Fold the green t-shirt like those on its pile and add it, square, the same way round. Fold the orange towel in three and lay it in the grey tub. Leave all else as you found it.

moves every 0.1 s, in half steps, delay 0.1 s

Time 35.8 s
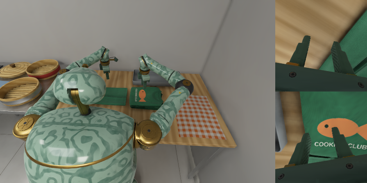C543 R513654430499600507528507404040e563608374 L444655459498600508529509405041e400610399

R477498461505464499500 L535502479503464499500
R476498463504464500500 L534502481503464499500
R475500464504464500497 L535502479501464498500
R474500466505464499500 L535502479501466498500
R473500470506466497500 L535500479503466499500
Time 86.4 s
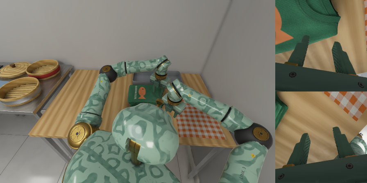C543 R552645361510598516570505429043e596596299 L536642399501600501582500442044e465595386

R596506491494522503500 L526500492501520494500
R594506495496524500500 L531502486501522494503
R593506499498524499503 L536504482501522491500
R596508505498526499500 L541504478501522491500
R594510509497526498500 L543506474502522492500
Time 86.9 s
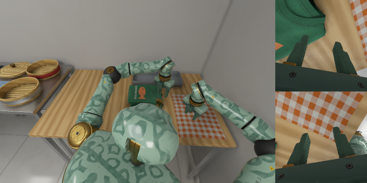C543 R579647359510599510552503415046e607597289 L544643397506600500570496429047e469596385

R589510510498526496500 L543508474502522492500
R585510513499526497500 L541508473502522492500
R577510515498526499500 L538508471502524492500
R567512512498524499503 L536508470502528492500
R557512510499522497500 L533512471505530491500
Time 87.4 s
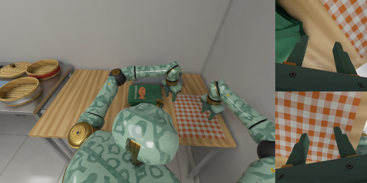C543 R604651363513599504529500404046e608599289 L556646389513599500552493415047e476599384

R549510508499520497500 L533516468507532492503
R543512506501518498500 L532518465507534492500
R541514505501518498500 L531520463505534491500
R538514506501518498500 L530522460505532491500
R534512506501518498500 L528524461507532492500
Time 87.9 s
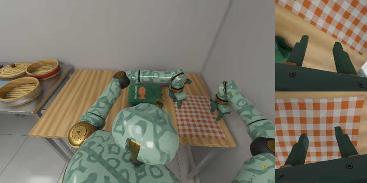C543 R619655365514599501510499400049e606603292 L565651380521598500523495403047e481603383

R526512503501516498500 L525524461507530492500
R517510503501514498500 L521522464504526493500
R510506503501510498500 L516516472503518495500
R504504500501506498500 L510510483502512497500
R503502499 L504504489
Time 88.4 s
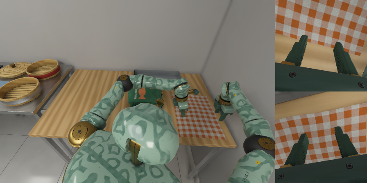C543 R625658366515599499495500400049e605605295 L572657371526596498497499400050e485607382

L500500496501502498500
hold
hold
R498514499 L499514497
R500530500 L499530495
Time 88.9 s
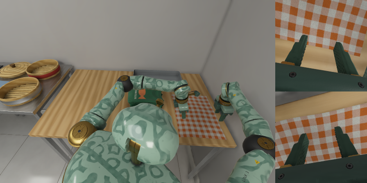C543 R626659366516599499494500400049e605606295 L572658370528596498494500400050e485608382

R501544503 L499544495
R501550503e506536501 L499550495
R500548500 L499546495
R500540500 L499538497
R498526499 L498526499
